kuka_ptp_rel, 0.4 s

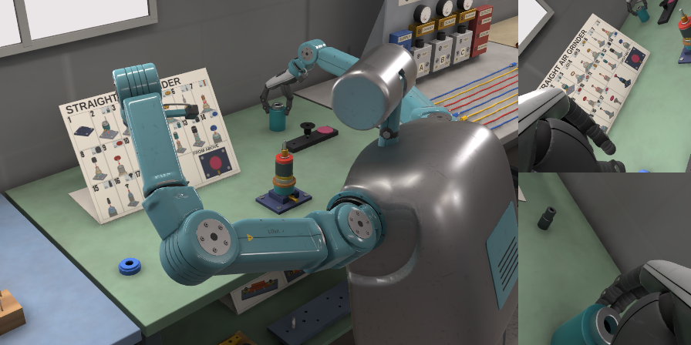R joints 106 53 -71 54 85 -66 -11, 716 -464 66, 0 0 -100, 99 16 0, 44, tips 15 17 124, 24 76 125, 6 76 125. L joints 151 68 -88 94 119 -92 -8, 490 329 292, 0 0 -100, -71 71 0, 3, tips 15 -34 124, 16 -60 126, 6 -44 74. Torso joints 115. Base. Camera -281 1116 861, 49 -73 -48, -83 -56 -1

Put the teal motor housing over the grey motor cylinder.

R: PTP_REL {A1 3.17, A2 1.01, A3 4.92, A4 5.76, A5 8.41, A6 -11.60, A7 -15.67}
R: GRIP(28.9)
R: SET_thumb({thumb_x -0.6, thumb_y -3.6, thumb_z 1.6})
R: SET_index({index_x -0.3, index_y -0.4, index_z 0.4})
R: SET_middle({middle_x 0.2, middle_y 0.4, middle_z 0.8})
L: GRIP(3.2)
